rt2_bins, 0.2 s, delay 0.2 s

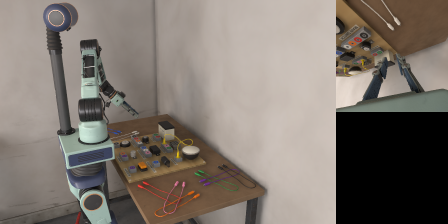R 380 413 155, 66 -22 -72, 31 95 -1, 30. Base. Camera -218 -1410 873, 39 85 -35, 91 -42 -1

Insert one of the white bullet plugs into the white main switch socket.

0 127 139 103 127 120 157 200 128 128 128
